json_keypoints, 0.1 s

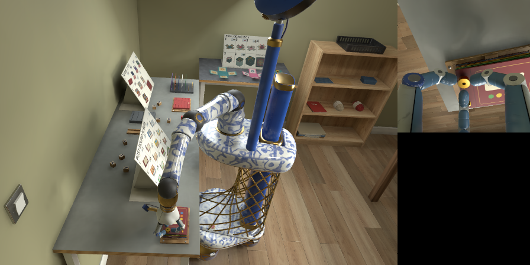R 247 606 44, 0 -1 -100, -53 -85 1, 25, tips 0 -21 131, 17 10 131, -18 11 130. Base. Camera 67 1292 1060, 10 -80 -59, -98 -17 7
{"arm": {"points": [246.2, 606.9, 163.6, 258.4, 625.0, 43.5, 234.7, 586.6, 43.8], "thumb": [0.0, -21.0, 131.2], "index": [17.1, 9.9, 130.9], "middle": [-18.1, 10.5, 130.5]}, "base": [0.0, 0.0, 0.000]}

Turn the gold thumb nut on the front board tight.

{"arm": {"points": [245.9, 606.4, 163.5, 257.6, 623.6, 43.3, 234.9, 587.1, 43.6], "thumb": [0.0, -22.0, 132.2], "index": [19.1, 10.9, 132.9], "middle": [-19.1, 11.5, 132.5]}}
